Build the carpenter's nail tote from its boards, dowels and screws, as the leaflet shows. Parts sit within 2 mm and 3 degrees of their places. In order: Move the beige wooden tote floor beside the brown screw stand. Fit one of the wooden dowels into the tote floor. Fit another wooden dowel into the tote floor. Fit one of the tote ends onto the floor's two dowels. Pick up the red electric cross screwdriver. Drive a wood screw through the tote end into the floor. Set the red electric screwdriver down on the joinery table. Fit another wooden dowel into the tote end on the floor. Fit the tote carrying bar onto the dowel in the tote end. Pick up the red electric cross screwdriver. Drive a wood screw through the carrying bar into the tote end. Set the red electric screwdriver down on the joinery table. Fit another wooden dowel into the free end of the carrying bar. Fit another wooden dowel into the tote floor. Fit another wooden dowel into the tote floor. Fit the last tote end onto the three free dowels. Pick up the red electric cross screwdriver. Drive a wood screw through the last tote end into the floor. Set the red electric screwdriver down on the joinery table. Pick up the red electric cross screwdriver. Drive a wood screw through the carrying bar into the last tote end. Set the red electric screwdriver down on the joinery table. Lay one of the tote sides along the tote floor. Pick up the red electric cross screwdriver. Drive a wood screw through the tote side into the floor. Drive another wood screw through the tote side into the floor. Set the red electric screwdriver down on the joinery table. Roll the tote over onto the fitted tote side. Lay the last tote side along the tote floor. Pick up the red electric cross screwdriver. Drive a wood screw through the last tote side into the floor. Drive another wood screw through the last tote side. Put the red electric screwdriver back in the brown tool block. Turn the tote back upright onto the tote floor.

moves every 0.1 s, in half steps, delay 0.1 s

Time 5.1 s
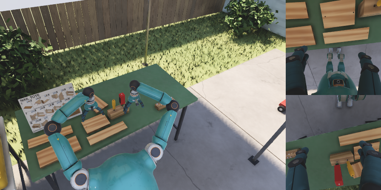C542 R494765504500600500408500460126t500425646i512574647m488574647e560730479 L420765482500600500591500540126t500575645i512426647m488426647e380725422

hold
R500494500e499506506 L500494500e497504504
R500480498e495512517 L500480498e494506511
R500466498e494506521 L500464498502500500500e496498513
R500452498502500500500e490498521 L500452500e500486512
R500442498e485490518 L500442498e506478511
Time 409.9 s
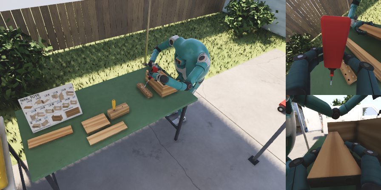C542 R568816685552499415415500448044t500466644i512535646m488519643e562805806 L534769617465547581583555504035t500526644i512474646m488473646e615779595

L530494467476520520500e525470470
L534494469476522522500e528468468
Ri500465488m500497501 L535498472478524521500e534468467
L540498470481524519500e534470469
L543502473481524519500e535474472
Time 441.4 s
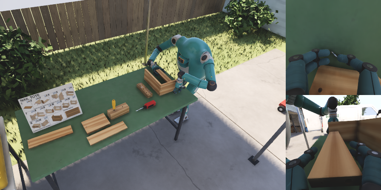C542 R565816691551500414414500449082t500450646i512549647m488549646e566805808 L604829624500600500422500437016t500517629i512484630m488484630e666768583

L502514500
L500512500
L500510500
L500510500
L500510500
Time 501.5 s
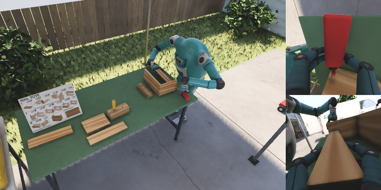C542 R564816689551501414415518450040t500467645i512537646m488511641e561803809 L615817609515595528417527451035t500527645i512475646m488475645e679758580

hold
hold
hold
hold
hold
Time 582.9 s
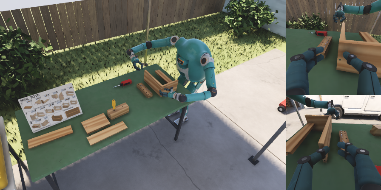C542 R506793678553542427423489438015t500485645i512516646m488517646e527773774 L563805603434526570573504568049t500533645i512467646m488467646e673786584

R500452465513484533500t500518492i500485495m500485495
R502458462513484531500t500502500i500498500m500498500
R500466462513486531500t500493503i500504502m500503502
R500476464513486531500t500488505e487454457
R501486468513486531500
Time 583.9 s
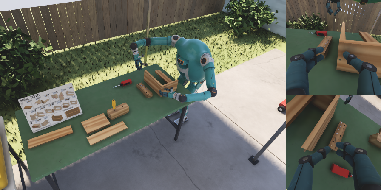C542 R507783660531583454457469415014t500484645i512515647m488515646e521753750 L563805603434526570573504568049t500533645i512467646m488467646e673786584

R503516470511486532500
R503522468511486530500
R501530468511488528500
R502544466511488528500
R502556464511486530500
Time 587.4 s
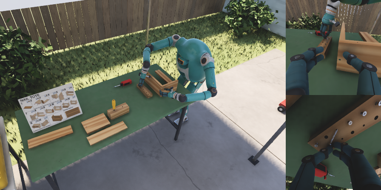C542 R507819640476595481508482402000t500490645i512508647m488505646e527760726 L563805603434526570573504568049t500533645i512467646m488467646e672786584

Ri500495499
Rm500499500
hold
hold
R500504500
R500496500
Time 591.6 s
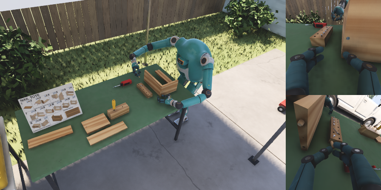C542 R502814676531540414423457452000t500490645i512508647m488504645e535787782 L559826602435526572575504566049t500533645i512467646m488467646e664797590

R539542557480512472500
R537542555478512474500
R536542551480512474500
R531538534485510479500
R523532510492504488500
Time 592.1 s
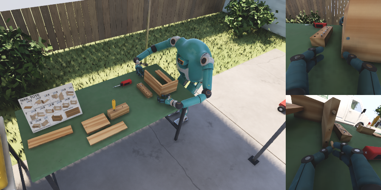C542 R512825689528518406410470468000t500490645i512508647m488504645e550800794 L559826602435526572575504566049t500533645i512467646m488467646e664797590

R513522494 L500500500
R507512493
R502504498500500500500
R500500500
hold
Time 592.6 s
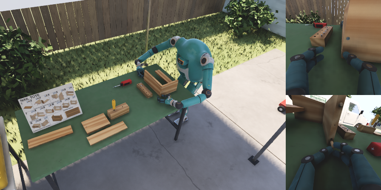C542 R513828689528516405410471469000t500490645i512508647m488504645e552802793 L559826602435526572575504566049t500533645i512467646m488467646e664797590

R501498496
R506496489498498500500
R506494487498496500500
hold
hold
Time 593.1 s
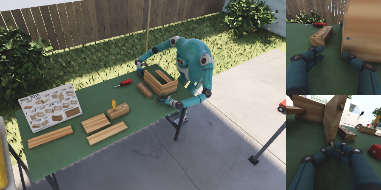C542 R514827687530515406410471467000t500490645i512508647m488504645e551802792 L559826602435526572575504566049t500533645i512467646m488467646e664797590

hold
hold
R500502498498500498500
R503504496
R503502494
R501502496500498500500
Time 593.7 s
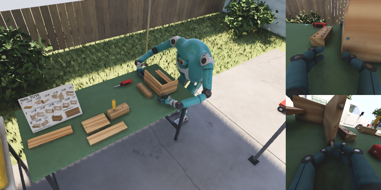C542 R515827686530514406410472467000t500490645i512508647m488504645e551803791 L559826602435526572575504566049t500533645i512467646m488467646e664797590

R501502496
R503500494
hold
hold
hold
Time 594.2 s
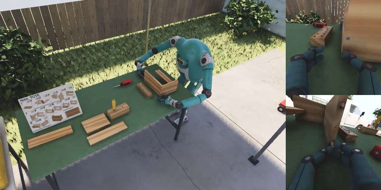C542 R515827685531514406410472467000t500490645i512508647m488504645e551803790 L559826602435526572575504566049t500533645i512467646m488467646e664797590

Rt500501500
Ri500499500
Rt500499500i500501500m500501500
Rt500498500i500502500m500503500
Rt500496500i500503500m500504500
Rt500495500i500504500m500505500
Rt500494500i500508499m500509501
Ri500506499m500509501
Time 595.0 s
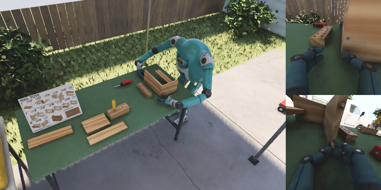C542 R515827685531514406410472467008t500486645i512512647m488508645e551803790 L559826602435526572575504566049t500533645i512467646m488467646e664797590

Rm500507501
hold
hold
hold
R497500504t500491500i500509500m500510500e497494506
R494500509t500484500i500516500m500517500e497492506 Le501494496
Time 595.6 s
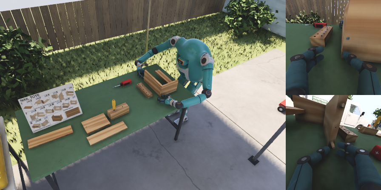C542 R515827685531514406410472467018t500482645i512517646m488517646e551803791 L559826602435526572575504566049t500533645i512467646m488467646e664797590

R492500511
R492500511t500491500
R494500511m500504500
R492496511
R489496506505498497500
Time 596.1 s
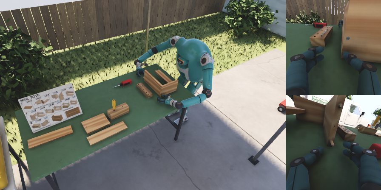C542 R513827688531514406410471467049t500466645i512533646m488533646e550802792 L559826602435526572575504566049t500533645i512467646m488467646e664796590

R488496500508494491500
R485496491512490490500
R484496487514488488500
R484496485515488486500
R484498487515488484500
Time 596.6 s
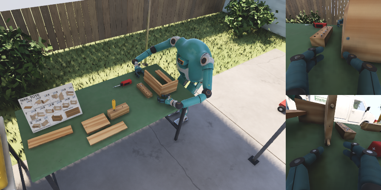C542 R510826687539520410411483458050t500466645i512533646m488533646e543797785 L559826602435526572575504566049t500533645i512467646m488467646e664796590

R484498485515488486500
R484498485515488486500
R491498484512490490500
R496498485507492493500
R499500492505496497500
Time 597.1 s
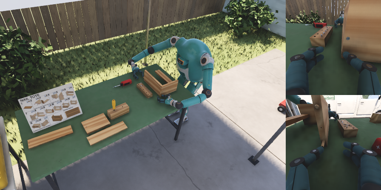C542 R506826683551525418415499447050t500466645i512533646m488533646e536793773 L559826602435526572575504566049t500533645i512467646m488467646e664796590

hold
hold
hold
R498500500 L500500502
L497500504
R498500500 L497500504
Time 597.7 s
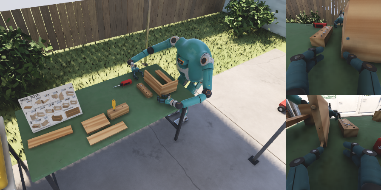C542 R506826683552526419416500446050t500466645i512533646m488533646e535793772 L559826603435526572575504566049t500533645i512467646m488467646e664796590

L497500504
hold
hold
R503500494 L495500507t500501500
R506500489 L492500513
R509500485 L489500516t500502501
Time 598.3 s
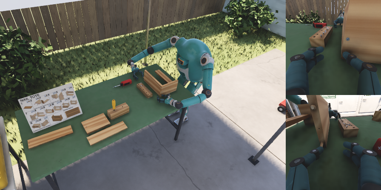C542 R506826682552526419416500446050t500466645i512533646m488533646e535793772 L559826604435526572575504566048t500532644i512467646m488467646e664796590

R512500480t500500501 L486500520
R514500478 L486500524t500504502
R515500474 L483500528t500505502
R518500469t500498502 L480500531t500506502
R518500465t500497502 L478500535t500508503
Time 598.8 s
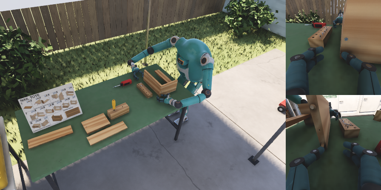C542 R507826681553527419416500445048t500469644i512533646m488533646e535793771 L558826605436527572576504565044t500529644i512467646m488467646e663796590

R521500463t500496503 L475500538t500510503
R523500459t500495503 L473500542t500512504
Rt500493503 Lt500515505
Rt500492504 Lt500518505
Rt500491504 Lt500521506
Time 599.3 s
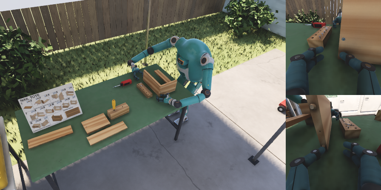C542 R508826680553527420417501445046t500470643i512533646m488533646e535793770 L557826606436527572576504565040t500524642i512467646m488467646e662796590

Rt500490504 Lt500523506
Rt500489504 Lt500526506
Rt500489504 Lt500528506
R523500463t500489505 Lt500530505
Rt500489505 Lt500530505
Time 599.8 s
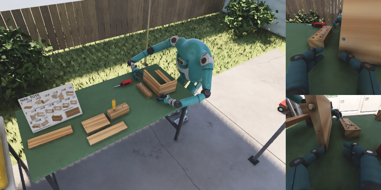C542 R508826680554527420417501444048t500468644i512533646m488533646e535793770 L557826605436527572575504566042t500527643i512467646m488467646e662796590

R500500500500500500500t500489504 L500500500500500500500t500530504
Rt500489504
hold
Rt500501500 Lt500496499
Rt500503499 Lt500491499
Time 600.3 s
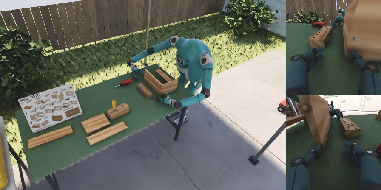C542 R507826681555527421418501443059t500458648i512533646m488533646e535792769 L557826604437527573576504565067t500552647i512467646m488467646e662796590

Rt500504498 Lt500487499
Rt500505498 Lt500486499
Rt500505499 Lt500485499
Rt500505499 Lt500487499
Lt500490499
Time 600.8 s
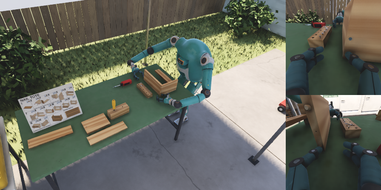C542 R508826681554527421417501444053t500463646i512533646m488533646e535793770 L557826605437527573576504565052t500536646i512467646m488467646e662796590

Rt500504500 Lt500493499
hold
Lt500497500
R501500496 L497500504t500499500
R503500492 L495500507
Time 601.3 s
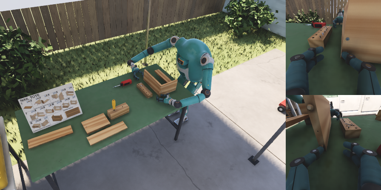C542 R508826680554527421417501444050t500466645i512533646m488533646e535793770 L557826605436527572576504565045t500529645i512467646m488467646e662796590

R504500490 L492500509t500502501
R504500490 Lt500504501
Rt500499500 Lt500505502
Lt500507502
Lt500508502
Rt500499501 Lt500509502
Rt500498501 Lt500509502
